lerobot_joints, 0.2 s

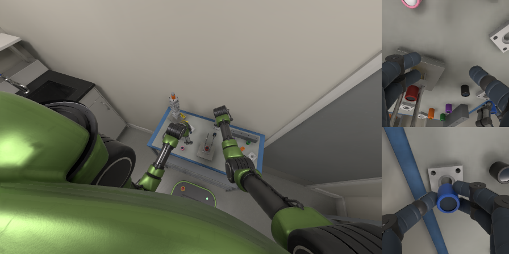R joints -25 27 60 -25 -55 -138, 644 0 68, 0 0 -100, -99 14 0, 17, tips 0 -16 145, 12 17 146, -12 18 146. L joints -4 -17 119 0 -59 -153, 439 155 115, 8 -30 -95, 96 28 0, 58, tips 0 38 145, 12 -37 147, -12 -37 146. Torso joints 772. Base. Camera 95 24 910, 46 17 -87, 34 -94 0
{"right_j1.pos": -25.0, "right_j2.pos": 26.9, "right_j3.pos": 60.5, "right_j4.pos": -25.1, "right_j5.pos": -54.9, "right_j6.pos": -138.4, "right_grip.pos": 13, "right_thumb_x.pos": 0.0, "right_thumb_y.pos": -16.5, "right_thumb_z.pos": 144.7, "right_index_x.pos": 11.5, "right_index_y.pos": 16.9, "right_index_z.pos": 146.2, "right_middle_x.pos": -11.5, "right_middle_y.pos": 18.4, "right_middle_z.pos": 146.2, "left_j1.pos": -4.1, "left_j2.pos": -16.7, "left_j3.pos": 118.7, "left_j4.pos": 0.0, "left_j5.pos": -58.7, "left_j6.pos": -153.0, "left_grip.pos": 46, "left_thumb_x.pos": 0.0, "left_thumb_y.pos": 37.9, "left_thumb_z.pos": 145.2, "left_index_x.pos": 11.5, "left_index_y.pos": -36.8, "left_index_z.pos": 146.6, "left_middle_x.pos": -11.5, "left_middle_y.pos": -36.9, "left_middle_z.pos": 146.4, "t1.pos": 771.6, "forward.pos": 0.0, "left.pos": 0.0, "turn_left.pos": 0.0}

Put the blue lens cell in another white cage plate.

{"right_j1.pos": -24.9, "right_j2.pos": 27.7, "right_j3.pos": 57.2, "right_j4.pos": -25.6, "right_j5.pos": -53.1, "right_j6.pos": -137.5, "right_grip.pos": 2, "right_thumb_x.pos": 0.0, "right_thumb_y.pos": -9.2, "right_thumb_z.pos": 142.6, "right_index_x.pos": 11.5, "right_index_y.pos": 11.4, "right_index_z.pos": 144.7, "right_middle_x.pos": -11.5, "right_middle_y.pos": 12.5, "right_middle_z.pos": 144.2, "left_j1.pos": -4.1, "left_j2.pos": -16.7, "left_j3.pos": 118.7, "left_j4.pos": 0.0, "left_j5.pos": -58.7, "left_j6.pos": -153.0, "left_grip.pos": 46, "left_thumb_x.pos": 0.0, "left_thumb_y.pos": 37.3, "left_thumb_z.pos": 145.2, "left_index_x.pos": 11.5, "left_index_y.pos": -36.9, "left_index_z.pos": 146.6, "left_middle_x.pos": -11.5, "left_middle_y.pos": -37.4, "left_middle_z.pos": 146.4, "t1.pos": 771.6, "forward.pos": 0.0, "left.pos": 0.0, "turn_left.pos": 0.0}
